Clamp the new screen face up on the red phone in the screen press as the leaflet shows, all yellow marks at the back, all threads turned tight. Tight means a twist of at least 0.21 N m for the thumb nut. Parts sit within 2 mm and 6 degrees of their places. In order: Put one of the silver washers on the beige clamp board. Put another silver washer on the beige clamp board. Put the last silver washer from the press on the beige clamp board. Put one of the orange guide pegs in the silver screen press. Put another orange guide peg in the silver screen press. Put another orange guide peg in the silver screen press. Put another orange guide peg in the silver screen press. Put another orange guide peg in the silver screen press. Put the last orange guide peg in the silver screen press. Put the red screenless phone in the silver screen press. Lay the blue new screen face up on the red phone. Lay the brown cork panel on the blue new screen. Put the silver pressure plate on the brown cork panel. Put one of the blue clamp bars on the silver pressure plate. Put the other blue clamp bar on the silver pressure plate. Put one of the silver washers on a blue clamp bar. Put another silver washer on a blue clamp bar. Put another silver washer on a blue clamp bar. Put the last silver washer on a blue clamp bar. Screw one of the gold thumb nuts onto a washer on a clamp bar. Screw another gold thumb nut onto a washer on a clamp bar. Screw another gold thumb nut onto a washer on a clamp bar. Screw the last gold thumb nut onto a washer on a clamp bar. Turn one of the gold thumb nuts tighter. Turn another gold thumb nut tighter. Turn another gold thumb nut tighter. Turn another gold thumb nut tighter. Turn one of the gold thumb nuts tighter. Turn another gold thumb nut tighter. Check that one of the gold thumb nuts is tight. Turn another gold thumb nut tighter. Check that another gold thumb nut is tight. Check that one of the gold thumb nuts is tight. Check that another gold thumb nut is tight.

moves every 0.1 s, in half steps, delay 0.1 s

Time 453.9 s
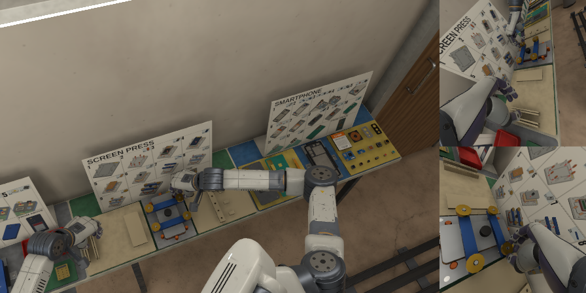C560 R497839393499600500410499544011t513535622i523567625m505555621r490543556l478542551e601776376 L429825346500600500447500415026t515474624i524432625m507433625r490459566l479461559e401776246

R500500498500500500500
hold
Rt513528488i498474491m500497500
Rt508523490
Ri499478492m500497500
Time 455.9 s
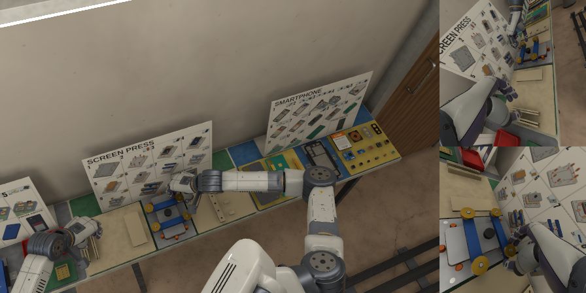C560 R496839391500600500410500543038t515520625i523573625m506573626r490540565l478540558e600776376 L429825346500600500447500415026t515474624i524432625m507433625r490459566l479461559e401776246

hold
R500500500500486500500l501500501
R500502500500466500500
R500502500500452500500l501499501
R500500500500452500500
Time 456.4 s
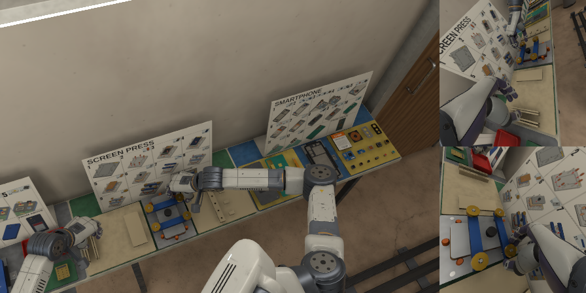C560 R496839391500600500404500526038t515520625i523573625m506573626r490540566l479539559e600773377 L429825346500600500447500415026t515474624i524432625m507433625r490459566l479461559e401776246

R498498500500466500500
hold
R500500500
hold
hold
hold
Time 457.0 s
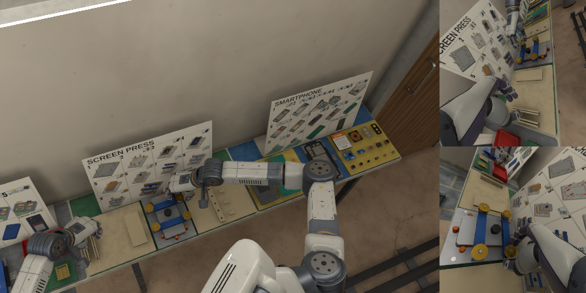C560 R496839391500600500401500512038t515520625i523573625m506573626r490540566l479539560e599771378 L429825346500600500447500415026t515474624i524432625m507433625r490459566l479461559e401776246

Rt500504500i500496500m500496500
Rt500513500i500488500m500487500
Rt500508500i500493500m500493500
Rt501514496i500493498m500493497r500500499l500500499
Rt503525491i498489496m499489494r500500497l500500497
Rt504536483i498483493m499482491
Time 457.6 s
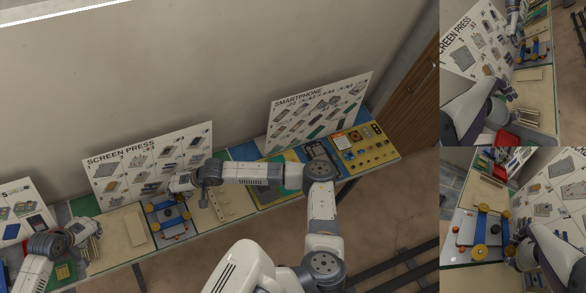C560 R496839391500600500401500512022t515529624i524566625m506566625r490540566l479539559e599771378 L429825346500600500447500415026t515474624i524432625m507433625r490459566l479461559e401776246

Rt504534485m499483492r500500497l501500497
Rt504534485i497482494m499481492r500500497l501501497
Rr500500497
Rt503534484r500500497l500500498
Rr500500497l500500498
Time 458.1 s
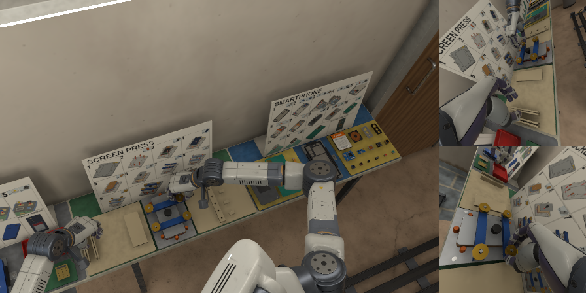C560 R496839391500600500401500512020t515530624i523565625m505565625r490540560l479540554e599771378 L429825346500600500447500415026t515474624i524432625m507433625r490459566l479461559e401776246

hold
R500498502500504500500
R500500502500518500500r500501498l500501499
R500500502500530500500
R500500502500536500500
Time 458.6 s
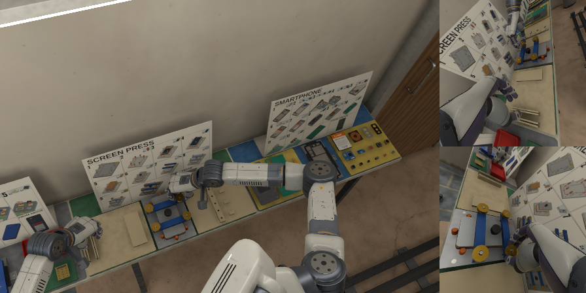C560 R496839390500600499402500521020t513530624i523564625m505566625r490541557l479540552e599772377 L429825346500600500447500415026t515474624i524432625m507433625r490459566l479461559e401776246

R500500502500536500500i498483494r499501499l500501499
R499498504500536500500e497512495
R499498504500532500500
R499498504500528500500t510533486m501482492r500502499
R499498504500522498500
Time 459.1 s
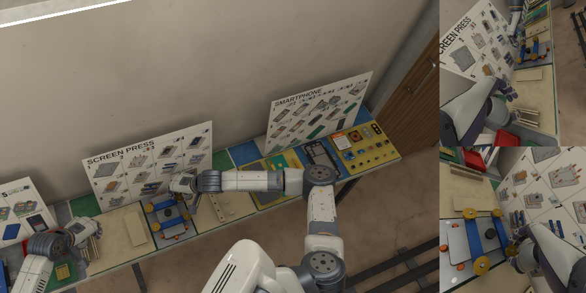C560 R496839390499600499411500546019t509531623i525563625m505566625r490542556l478541551e600776376 L429825346500600500447500415026t515474624i524432625m507433625r490459566l479461559e401776246

Rt512531487i497486495m500483492
hold
Rt513530488i496487495m499484493
hold
R501500504500502500500t514529488
R501498504500512500500
R501498504500526500500
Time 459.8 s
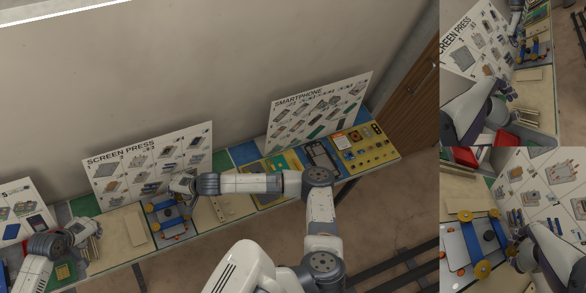C560 R496839390500600499414500551019t510530624i525563625m506566625r490543556l478541551e599777375 L429825346500600500447500415026t515474624i524432625m507433625r490459566l479461559e401776246

R501500504502534500500
R501500504502534500500t514530487
R501498506500526498500
Rt516532487i497485495
R498500500t514533486i497483494
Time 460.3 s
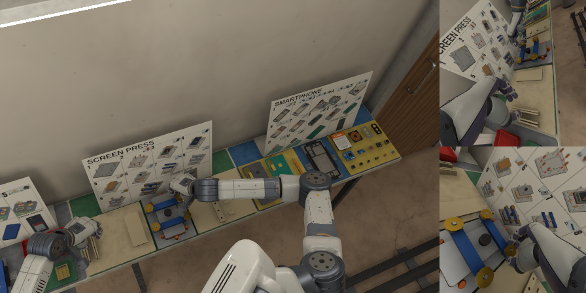C560 R496839391500600499427500568019t512530624i524564625m506564625r490543556l478541551e597781374 L429825346500600500447500415026t515474624i524432625m507433625r490459566l479461559e401776247

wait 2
Rt509521494i498490497m500491497
Rt502504499i500498499m500498499
Rt500498500i500502500m500502500
Rt501497500i500504500m500504500
Rt502492500i500508500m500508500r500499501l500499501
Rt504492500i500508500m500508500r500499502l501498503
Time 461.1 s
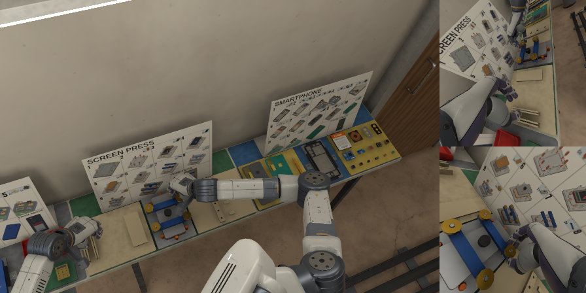C560 R496839391500600499428501569026t511526624i524567625m506567625r490543556l478541551e597781374 L429825346500600500447500415026t515474624i524432625m507433625r490459566l479461559e401776246

Ri500504500m500504500r500498506l501498505
Rt502499500r500499504
hold
Rr500498503l500500502
R500498500r500498503
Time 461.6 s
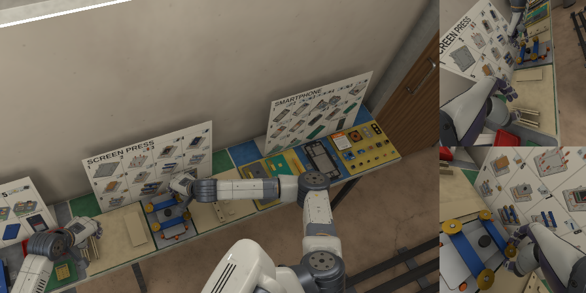C560 R496839391500600499428501569038t515520624i524573625m506573625r490541561l479539556e597781374 L429825346500600500447500415026t515474624i524432625m507433625r490459566l479461559e401776246

Rr500499503l500500502
R500494500l500500502
R502486500r500501502
R495478491500494500500
R478480470500480500500l501500501
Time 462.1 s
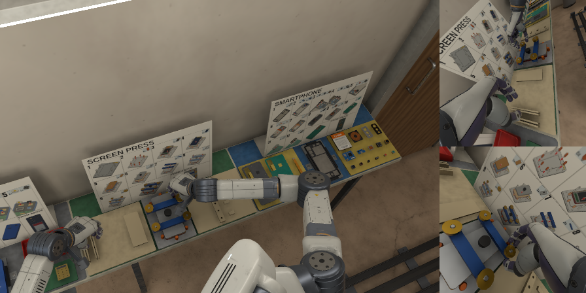C560 R496837391500600499428501569038t515520624i524573625m506573625r490540565l478539559e597780374 L429825346500600500447500415026t515474624i524432625m507433625r490459566l479461559e401776246

R460488445500464500500
R446492422500448500500e468490511
R438492409500440502500e457486513
R434492406502438502500e449484514
R441498415500444502500
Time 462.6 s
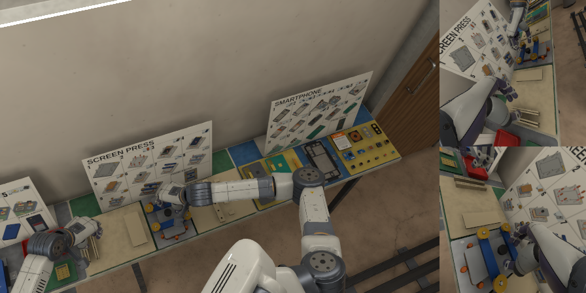C560 R485834375500600500408500539038t515520624i524573625m506573625r490540566l479539560e589778377 L429825346500600500447500415026t515474624i524432625m507433625r490459566l479461559e401776247

R454508434500456500500
R472518459500472500500
R487524482
R497522493
R502516500
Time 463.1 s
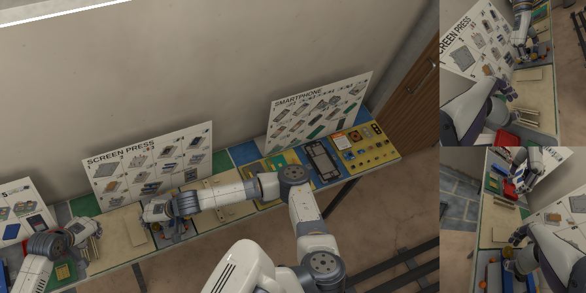C560 R477837363500600501401500512038t515520624i524573625m506573625r490540566l479539560e582778377 L429825346500600500447500415026t515474624i524432625m507433625r490459566l479461559e401776247

R502508500
hold
hold
hold
Rt500509500i500492500m500491500
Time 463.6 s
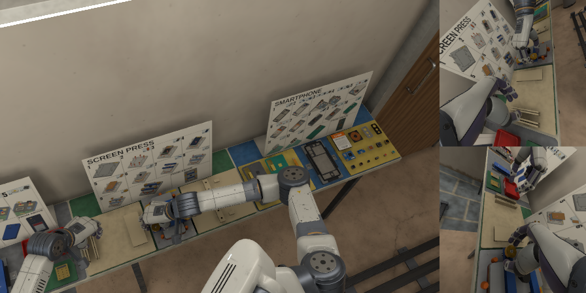C560 R477839363500600500401500513038t515520624i524573625m506573625r490540566l479539560e582779376 L429825346500600500447500415026t515474624i524432625m507433625r490459566l479461559e401776246

Rt500511500i500489500m500489500
Rt500511500i499489500m500489500
Rt501506499i499499500m500498499
Rt502520493i498494497m499492495r500500498l500500498
Rt503531487i498489495m499487493r500500497
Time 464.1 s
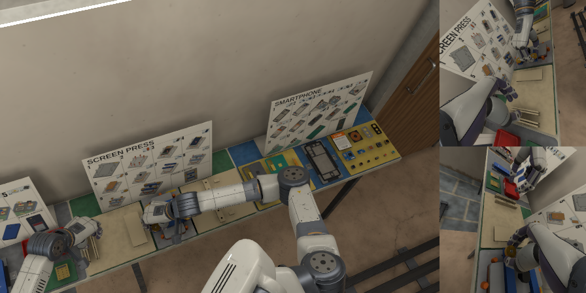C560 R477839363500600500401500513022t515528624i523564625m506566625r490540565l479539559e582779376 L429825346500600500447500415026t515474624i524432625m507433625r490459566l479461559e401776246

Rt502523491i499491497m499489495r500500497l501500497
Rt502526490i499488496m500485494r500500497
Rr500500497l501500497
Rr500500497
Rt501525491i498489497m499487495r500500497l500500498
Rr500501497l500500498
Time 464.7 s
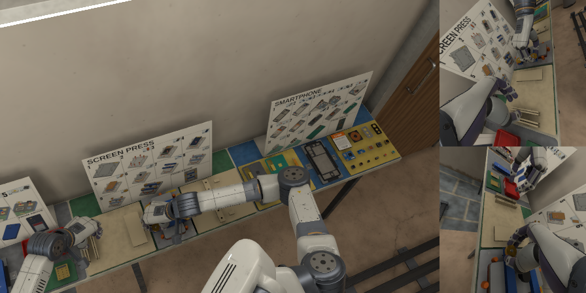C560 R477839363500600500401500513020t516529624i524564624m507565625r491540560l479539555e582779376 L429825346500600500447500415026t515474624i524432625m507433625r490459566l479461559e401776246

R498500500500512500500l500501498
R498500502500526500500t502528489i498488496m500485494l500501498
R498500502500538500500t503532487i498486495m500483493r499501499
R500500502500542500500t504535485i497485495m499481492r499501499l500501499
R500500502500542500500
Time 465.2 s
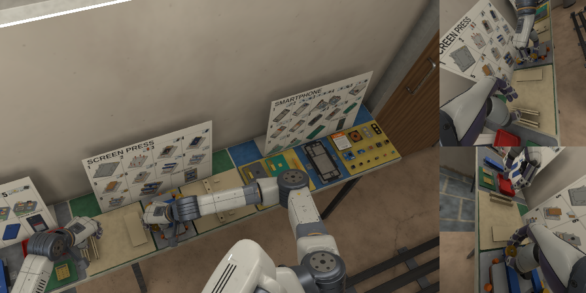C560 R477839363500600500404500530020t513529624i524562624m507566625r490541557l479540552e581784374 L429825346500600500447500415026t515474624i524432625m507433625r490459566l479461559e401776246

R499500504500540500500t508535484i497487495r500501499l500501499
R501500504500538500500m499480491
R501500506500534500500e483514489
R503500507500524498500t512534485i498489496r500501499
hold
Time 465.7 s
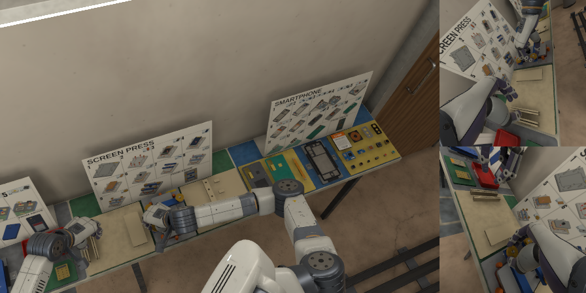C560 R477839362499600500417499556018t508530623i524560624m504566625r490542556l478541551e578789371 L429825346500600500447500415026t515474624i524432625m507433625r490459566l479461559e401776246

Rt513532486
hold
hold
R501500506500518500500t513531487m502481491
R501500506500534500500
R501500504500542500500
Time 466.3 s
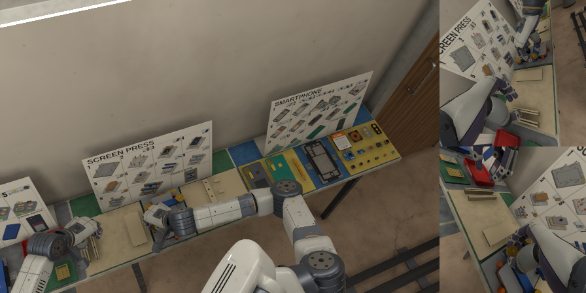C560 R477839363499600500422500563018t509530623i525561624m505566625r490543556l478541551e577791369 L429825346500600500447500415026t515474624i524432625m507433625r490459566l479461559e401776246

R501500504500538498500t515531487
R501500504502526498500
Rt517530488
Rt518530488
hold
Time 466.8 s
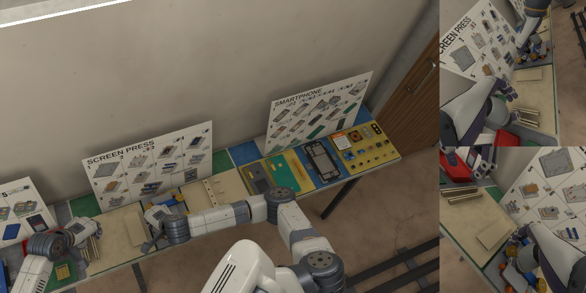C560 R476839363499600500436499577019t508530623i525561624m507567626r490543556l478541551e573794367 L429825346500600500447500415026t515474624i524432625m507433625r490459566l479461559e401776246

Rt518530488
R500500500500500500500
hold
hold
Rt517531487
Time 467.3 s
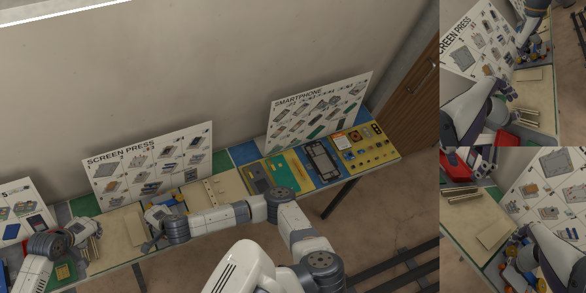C560 R477839363499600500436499577019t511530624i525561625m507567626r490543556l478541551e574793367 L429825346500600500447500415026t515474624i524432625m507433625r490459566l479461559e401776247

Rt511519494i498493498m499488495
R502500502500504500500t502503499i500499499m500498499
R501500504t500498500i500502500m500502500
Rt500496500i500504500m500503500
Rt501492500i500508500m500507500r500499501l500499501
Rt503492500i500509500m500505500r500497503l501497503
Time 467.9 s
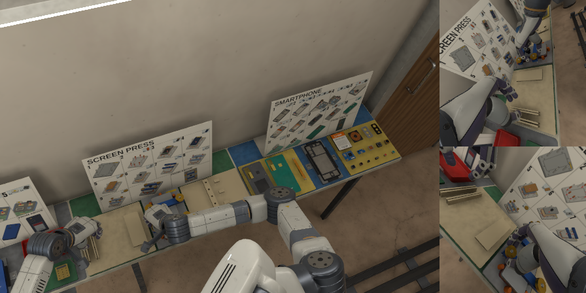C560 R477839363499600501437499578029t511524624i526566625m507571626r490542556l478541551e574794367 L429825346500600500447500415026t515474624i524432625m507433625r490459566l479461559e401776246

Rt503495501i499506501r500498506l500499504
Rt503499501i498503501r500499504l500499503
Rr500500503l500501504
Rt501501500m500499500r500501504
R500498500l500500503
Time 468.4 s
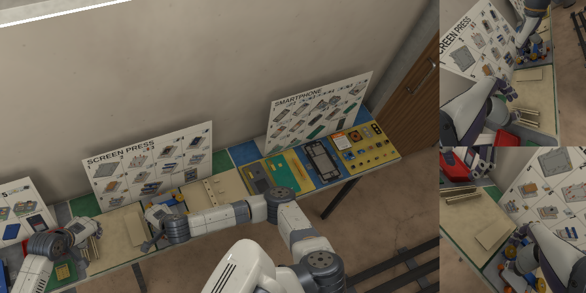C560 R477839363499600500437499578038t515520625i524573626m507573626r490540562l478540557e573794367 L429825346500600500447500415026t515474624i524432625m507433625r490459566l479461559e401776246

Rr500500503
R500494500
R500486500r500499501l501500501
R510480504500494500500
R530484513500476498500
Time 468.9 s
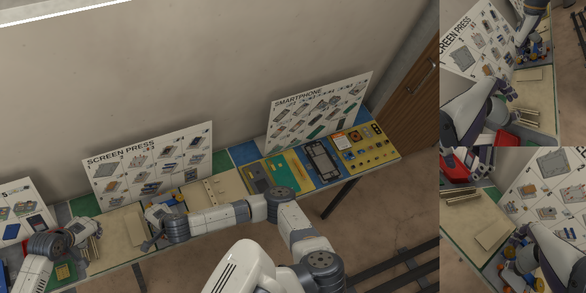C560 R477837363499600500436499577038t515520624i524573626m507573626r490540566l479539559e574793367 L429825346500600500447500415026t515474624i524432625m507433625r490459566l479461559e401776246

R555490523498454498500
R575492534498436500500
R589492539498428500500e628426533
R593492539498424500500e621414526
R582496533498430502500e599420516
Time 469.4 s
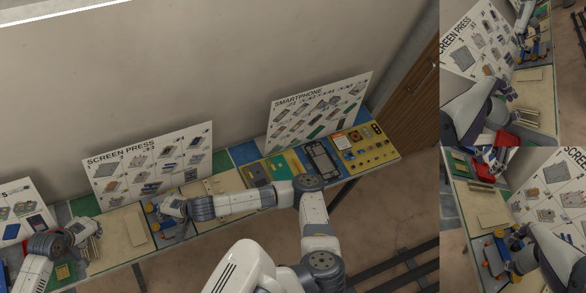C560 R494835370501600500407501538038t515520624i524573626m507573626r490540566l479540559e598779374 L429825346500600500447500415026t515474624i524432625m507433625r490459566l479461559e401776246

R560506528500448502500e570444507
R538518518500468502500
R517522509
R506520503498494500500
R500516498
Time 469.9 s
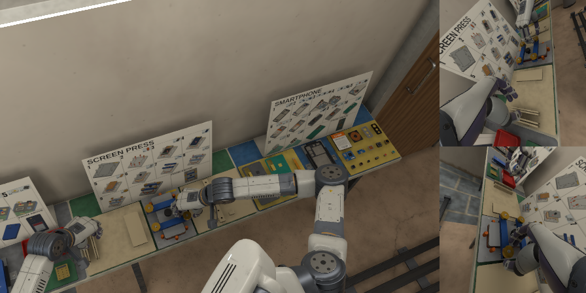C560 R503838375500600500401500512038t515520624i524573626m507573626r490540566l479540559e608772375 L429825346500600500447500415026t515474624i524432625m507433625r490459566l479461559e401776246

hold
R500504500
hold
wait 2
Rt500510500i500490500m500490500
Rt500512500i500487500m500488500
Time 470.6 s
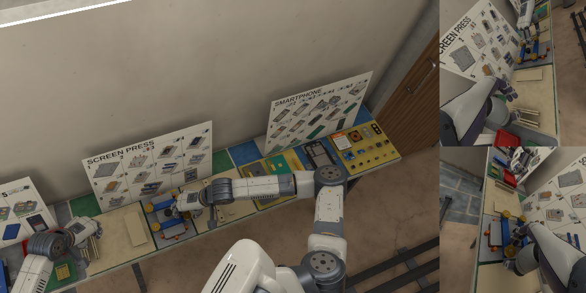C560 R503839374500600499401500512033t515522625i524571626m507570626r490540566l479540559e607773375 L429825346500600500447500415026t515474624i524432625m507433625r490459566l479461559e401776246

Rt500507500i500493500m500495500
Rt501511497i499495498m499495497r500501499l500500499
Rt503525490i498489495m499489494r500500497l500500497
Rt505535484i497483493m499483492
Ri497482494r500500497l501500498
Rt504534485i497480493m499483492r500500497l501501498
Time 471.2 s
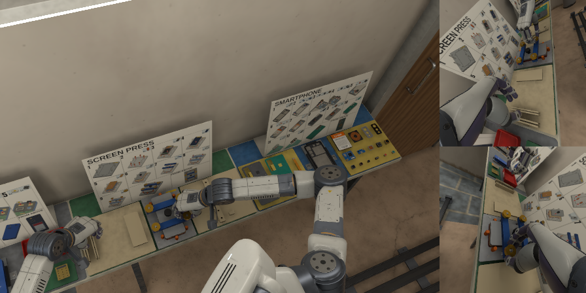C560 R503839375500600499401500512020t515530624i524566625m506564625r490540563l479540556e608773375 L429825346500600500447500415026t515474624i524432625m507433625r490459566l479461559e401776247

Rl500501498
Rr500500497l500500498
Rm500484493l500500498
Rr500501497l500501498
hold
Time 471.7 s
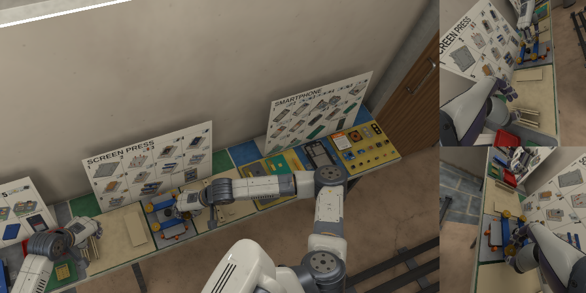C560 R503839374500600499401500512019t514530624i524565625m505563625r491540559l479541553e608773375 L429825346500600500447500415026t515474624i524432625m507433625r490459566l479461559e401776246

hold
Rm501485493r499501499l500501498
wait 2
R498498500r500501499
hold
R498498500500502500500
R498498500500514500500
R498498498500530500500
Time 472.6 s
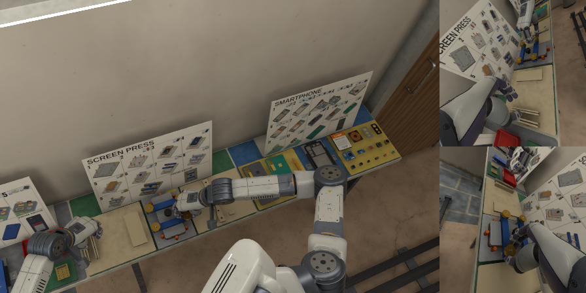C560 R503839375500600499401500515020t515530624i524565625m506563625r490542556l478542551e607773375 L429825346500600500447500415026t515474624i524432625m507433625r490459566l479461559e401776246

R498498498500542500500
R498498500502548500500
R498498500502548500500t507533486i497483494m499485494r500501500
R500498502500548500500
R500498502500546500500t511531487i497485495
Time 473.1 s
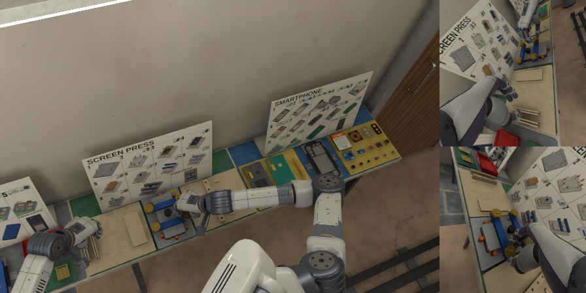C560 R503839374500600499413500549018t507530623i524563625m506564625r490543556l478542551e607782371 L429825346500600500447500415026t515474624i524432625m507433625r490459566l479461559e401776246

R500498502500544500500t513529488m500485494
R500498502502530498500t514529489i498486495m500486494
R500498502500516498500t516528489i498487495
Rt517527490
R500498500500502500500i497488496
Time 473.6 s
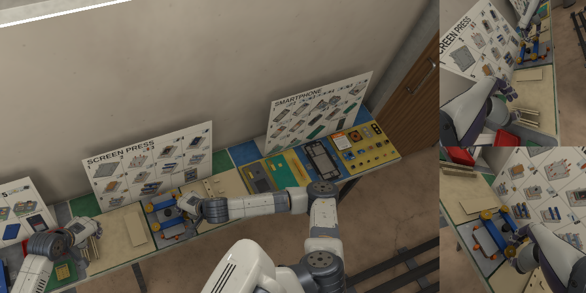C560 R503839374500600500425500566018t506530623i524562625m507564625r490543556l478542551e604786369 L429825346500600500447500415026t515474624i524432625m507433625r490459566l479461559e401776246

Rt518527490m499487494
Rt518527490
Rt512516496i498492498m499492497
Rt501503500i500498500m500499500
Rt499498500i500501500m500502500
Rt499497499i500503499m500504500
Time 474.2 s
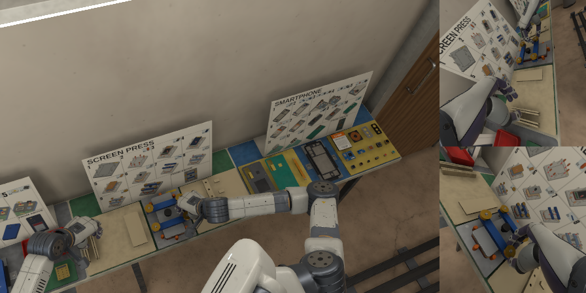C560 R503839375500600500425500566021t506528624i525564626m507565626r490543556l478542551e604786369 L429825346500600500447500415026t515474624i524432625m507433625r490459566l479461559e401776246

Rt502492500i500508500m500508500r500499501l500499501
Rt507491501i499510500m500508500r500500503l501497503
Rt508494501i499506500m500504500r500499504l500499504
Rt506498501i499502500r500497505l501498504
Rt503501500r500498506l500499505
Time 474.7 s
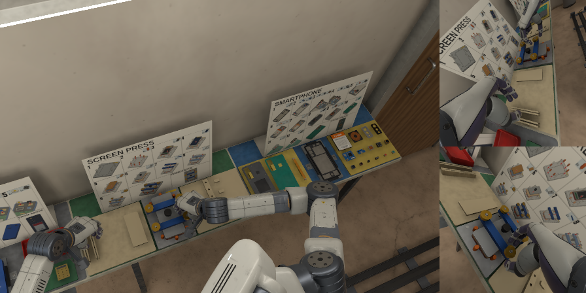C560 R503839374500600500426500567039t513520624i524573625m507573625r490541560l478540555e604786369 L429825346500600500447500415026t515474624i524432625m507433625r490459566l479461559e401776246

hold
Rt501501500r500501503l500500503
R500498500r500500502
R500494500
R500484500
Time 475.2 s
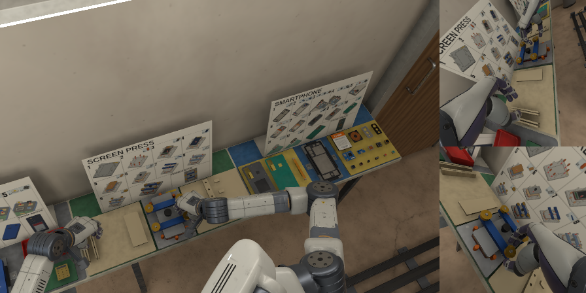C560 R503838374500600500426500567037t515521624i524573625m507573625r490540566l478539559e604786369 L429825346500600500447500415026t515474624i524432625m507433625r490459566l479461559e401776246

R509478506500498500500e509478509
R534474518500490500500
R562474530500482500500
R585472540500476500500
R596468546500472500500
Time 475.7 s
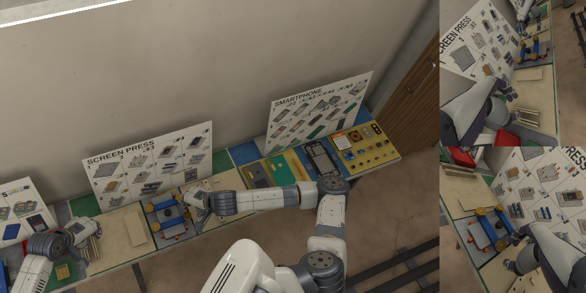C560 R512833379500600500419500559037t515521624i524573625m507573625r490540566l478539559e615777370 L429825346500600500447500415026t515474624i524432625m507433625r490459566l479461559e401776246

R599464550500472500500
R592466547498474500500
R577472539498478500500
R558480530500482500500
R539488520500488500500
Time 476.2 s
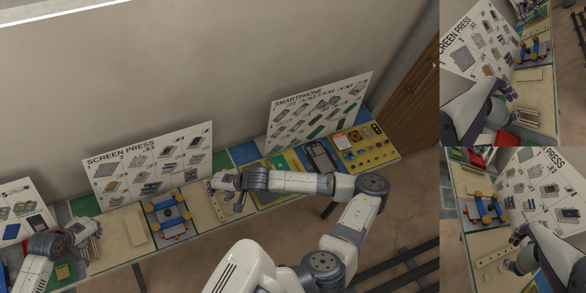C560 R532825389500600500409500542037t515521624i524573625m507573625r490540566l478539559e634762364 L429825346500600500447500415026t515474624i524432625m507433625r490459566l479461559e401776246

R522492512500492500500
R513496506
R508498503
R504500503
hold
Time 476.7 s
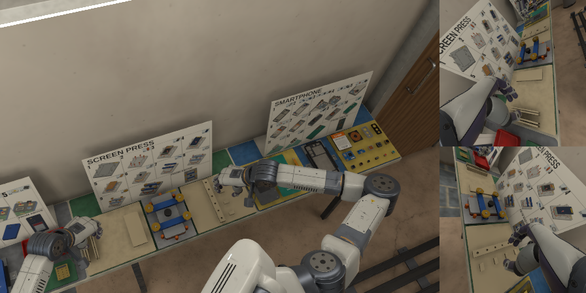C560 R536824391500600500408500538037t515521624i524573625m507573625r490540566l478539559e637760362 L429825346500600500447500415026t515474624i524432625m507433625r490459566l479461559e401776246

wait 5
R500502498
hold
hold
hold
hold
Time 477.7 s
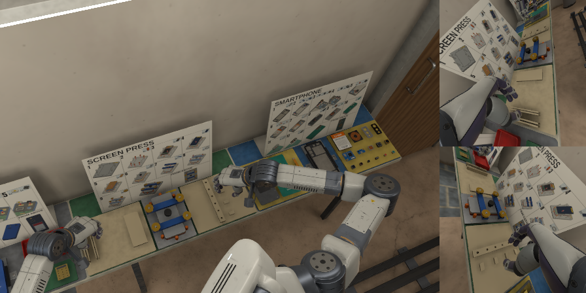C560 R536824391500600500408500538037t515521624i524573625m507573625r490540566l478539559e637760362 L429825346500600500447500415026t515474624i524432625m507433625r490459566l479461559e401776246

hold
hold
hold
hold
hold
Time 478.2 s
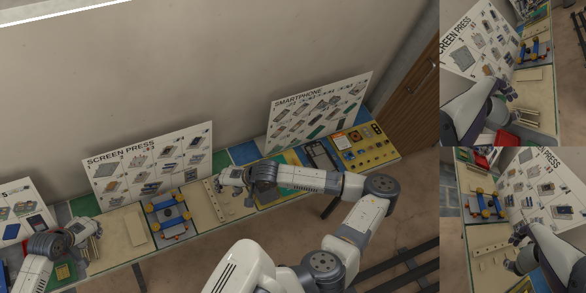C560 R536824391500600500408500538037t515521624i524573625m507573625r490540566l478539559e637760362 L429825346500600500447500415026t515474624i524432625m507433625r490459566l479461559e401776246

done
